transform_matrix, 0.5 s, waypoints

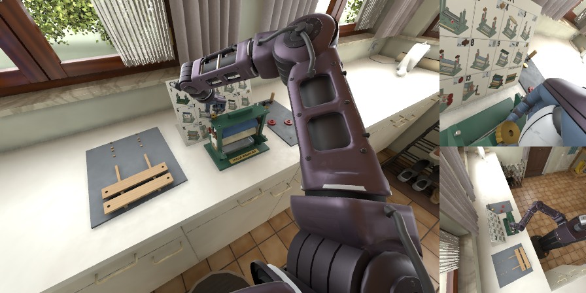R 579 -252 207, 0 0 -100, 43 -90 0, 15, tips 10 19 105, 13 57 105, 5 36 55, -8 34 50, -18 34 45. Base. Head -28 46. Camera 124 -38 559, 61 -32 -72, -47 -88 0
matrix: 0.903 0.430 0.002 0.579 0.430 -0.903 0.000 -0.252 0.002 0.001 -1.000 0.207; gripper: 0.015; thumb: 0.010 0.019 0.105; index: 0.013 0.057 0.105; middle: 0.005 0.036 0.055; ring: -0.008 0.034 0.050; little: -0.018 0.034 0.045
base: 0.000 0.000 0.000
head: -0.487 0.803

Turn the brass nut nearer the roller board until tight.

matrix: 0.184 0.983 -0.001 0.578 0.983 -0.184 0.002 -0.252 0.002 -0.001 -1.000 0.207; gripper: 0.019; thumb: 0.011 0.017 0.104; index: 0.013 0.060 0.105; middle: 0.005 0.036 0.058; ring: -0.008 0.034 0.051; little: -0.018 0.034 0.047
